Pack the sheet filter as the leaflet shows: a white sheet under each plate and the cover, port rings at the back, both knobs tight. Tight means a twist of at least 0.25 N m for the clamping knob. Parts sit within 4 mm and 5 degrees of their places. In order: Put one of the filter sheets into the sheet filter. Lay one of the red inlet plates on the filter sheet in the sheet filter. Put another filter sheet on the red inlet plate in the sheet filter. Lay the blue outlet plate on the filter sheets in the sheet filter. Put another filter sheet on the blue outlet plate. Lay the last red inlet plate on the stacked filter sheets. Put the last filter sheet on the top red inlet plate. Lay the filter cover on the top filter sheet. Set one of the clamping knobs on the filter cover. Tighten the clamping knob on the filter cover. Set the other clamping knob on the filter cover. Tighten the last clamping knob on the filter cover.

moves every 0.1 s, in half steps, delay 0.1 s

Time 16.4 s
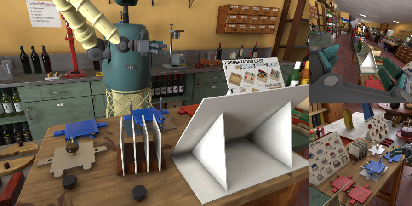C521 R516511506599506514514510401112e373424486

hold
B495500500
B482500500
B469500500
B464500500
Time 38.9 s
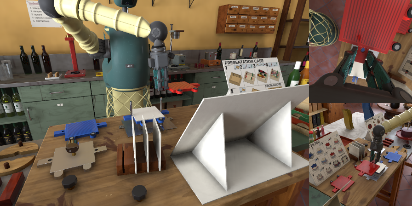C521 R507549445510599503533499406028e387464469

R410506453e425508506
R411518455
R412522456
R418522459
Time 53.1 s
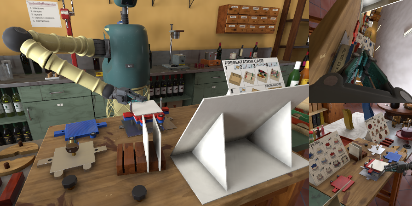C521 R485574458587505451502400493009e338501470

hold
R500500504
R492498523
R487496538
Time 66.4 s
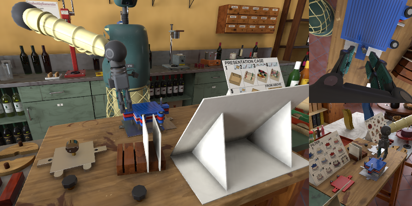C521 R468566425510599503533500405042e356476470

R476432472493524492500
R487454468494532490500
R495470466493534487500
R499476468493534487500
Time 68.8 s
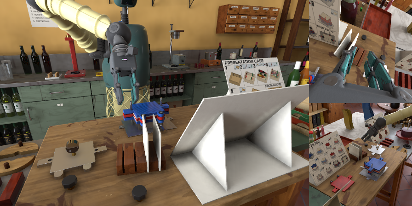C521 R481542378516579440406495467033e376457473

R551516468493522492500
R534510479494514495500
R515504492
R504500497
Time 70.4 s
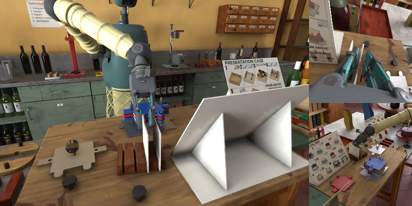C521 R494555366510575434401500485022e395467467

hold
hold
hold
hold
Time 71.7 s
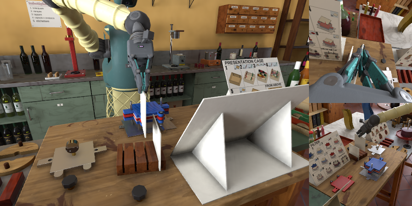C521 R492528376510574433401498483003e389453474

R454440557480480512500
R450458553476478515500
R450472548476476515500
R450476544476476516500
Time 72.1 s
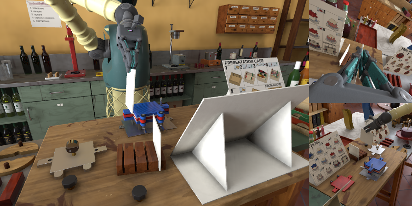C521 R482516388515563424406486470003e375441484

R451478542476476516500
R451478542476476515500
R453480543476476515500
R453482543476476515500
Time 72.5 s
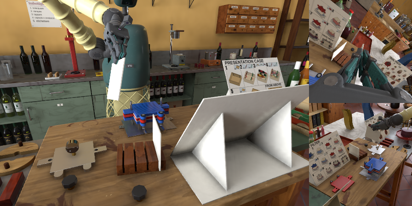C521 R471511398523550417415468458003e359436492

R457484543476476516500
R461486545474476516500
R465492545475476514500
R470496543475476514500
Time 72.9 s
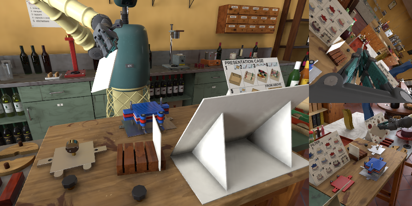C521 R461507407533537413428450451003e343437499

R477504544476476515500
R483510545476476515500
R489516546475474514500
R495522547474474516500
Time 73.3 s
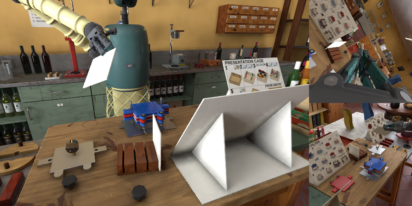C521 R456508417545525414444433451003e329443503

R503532549476476516500
R514540550476476515500
R526550550475474514500
R532560551475474514500
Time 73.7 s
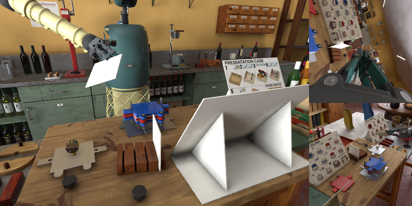C521 R458516428558516420462419456003e321453502

R541572551475474514500
R549578553475474514500
R554582556476474515500
R554582556476474516500
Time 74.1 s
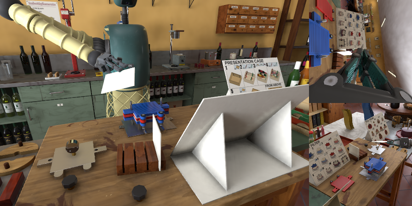C521 R467532439571508430479408467003e323464493

R553582553474474516500
R552582552475476514500
R550580551476476515500
R546570547479478514500
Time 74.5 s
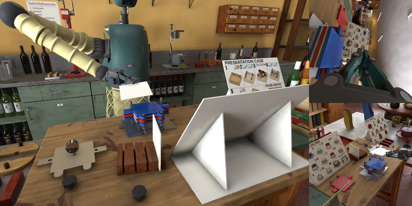C521 R478550451582505442494402483003e333474481

R534552534485484510500
R522534523490490506500
R510516512
R503504504499498502500
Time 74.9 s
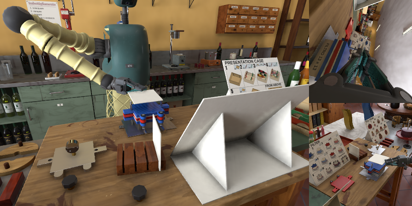C521 R485560458587505451502400493003e343480473

hold
hold
R501514503
R502530505
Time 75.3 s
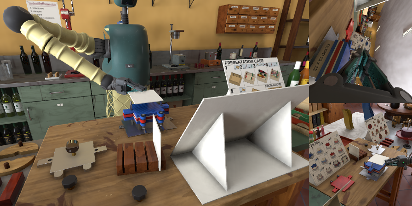C521 R485560458587505451503400494003e343480473

R502538505
R501538503
R501532503
R502524501500500500522
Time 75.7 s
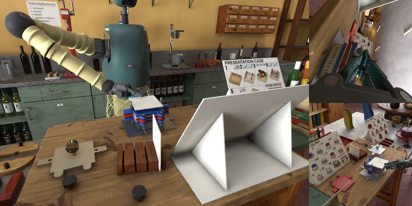C521 R485568459587505451502400494003e346485470

R500514500
hold
hold
R500498504
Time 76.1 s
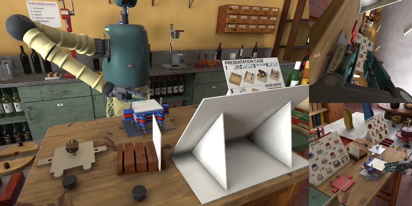C521 R485571459587505451502400493028e347488469

R493498521
R488498536
R489490530
R495484509
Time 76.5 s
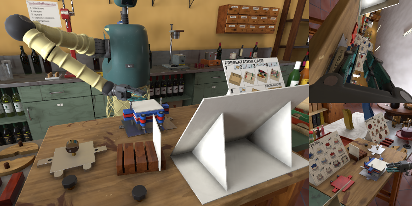C521 R483570464587505451503400493028e346488470

R505488487
R511496474
R512500473
R509500478
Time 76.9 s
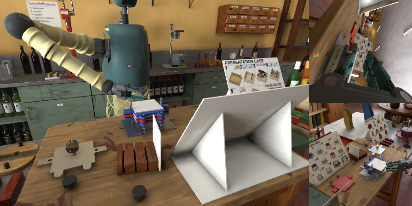C521 R484568460587505451502400493028e345487470

R507500483
R504500488
R502500492
hold
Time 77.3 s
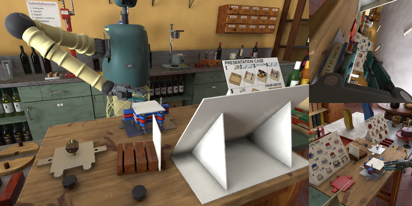C521 R486568457587505451502400494028e346486470

hold
hold
R496492520
R496482541503504504500
R518472543508512511500
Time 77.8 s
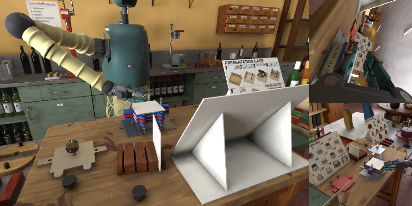C521 R485568458587505451502400493028e345486470

R545468535512522515500
R561470525515526519500e630408494
R565474518516528522500e642400505
R565474514516530524500e640404517
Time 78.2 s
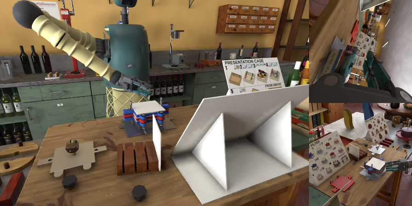C521 R493562466579518441511402484028e362472469

R565474514517530523500e636408529
R566474512517528523500e631410539
R567474510517528523500e622418546
R566476508517528523500e610428549
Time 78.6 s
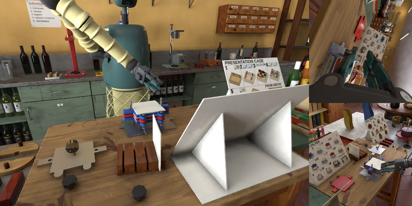C521 R506556468561538430521408468028e391452475

R563482501520526522500
R562488494523524521500
R559494486526522520503
R556502475528518519500
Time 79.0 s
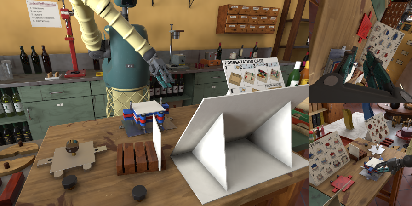C521 R520553469539557428528418450028e412440484

R553510464531516519504
R549518454535512516500
R543526444536508512500
R535538433538504509500e500572448
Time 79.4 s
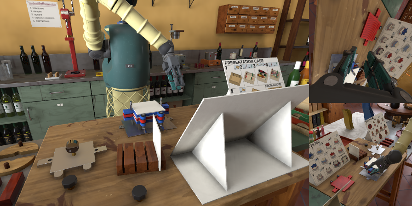C521 R532555461522577439531436430032e422441486

R530544425537502506505e491590439
R526548421537502506500
R526548421538500504500
R528546420537500503500
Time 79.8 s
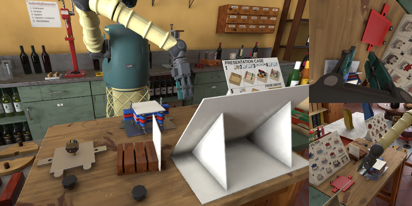C521 R539564445515592464532461414037e423459475

R527546419536500505504
R526544425534500504500
R524540433530500502500
R519530451521500502500
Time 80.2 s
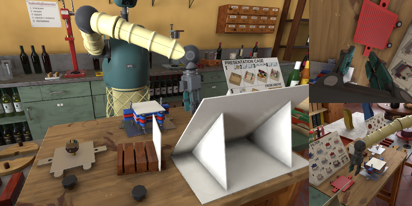C521 R545574428511599491533488406041e427483466

R511518470512500502500
R507506488506500501500
hold
hold
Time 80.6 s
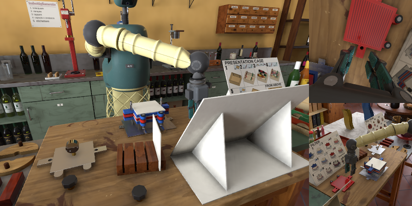C521 R547578420510599504533501406041e434495465

hold
hold
R500512500
R498526499
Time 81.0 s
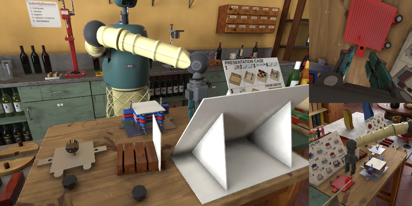C521 R547578420510599504533500405041e434495465

R499536502
R499536502
R499530502
R499522502
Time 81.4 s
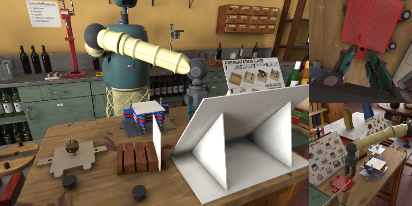C521 R547585420510599504533500405041e434499464

R500512500
hold
hold
R501498503500500500460
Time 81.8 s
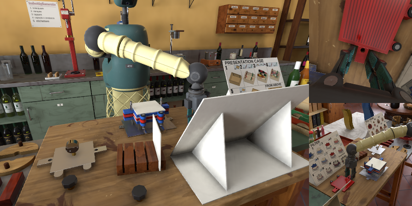C521 R547588420510599504533500405041e435500464

hold
hold
hold
hold
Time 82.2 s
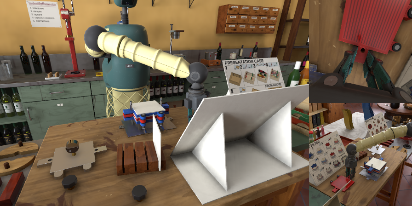C521 R547588420510599504533500405028e435500464

hold
R498478499
R491452500
R474428502
R455418504
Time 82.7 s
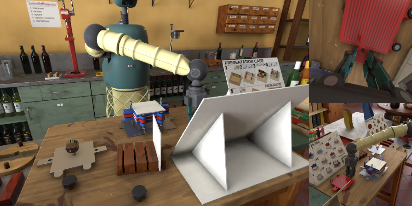C521 R546584420509600503533500405028e433497464

R442414503
R435418504
R432420505e427440502
R427422505
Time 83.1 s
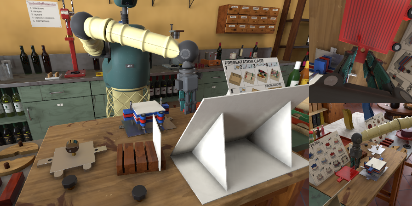C521 R535566421510599503533500406028e420485463

R420430506
R411442505
R404460506
R399474508
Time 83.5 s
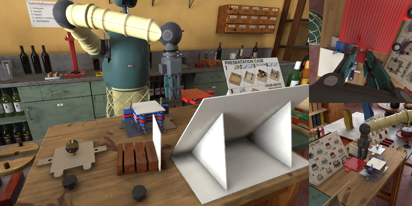C521 R518551422510599503533499406028e402474464

R396492509
R394506508
R395518506
R397524507
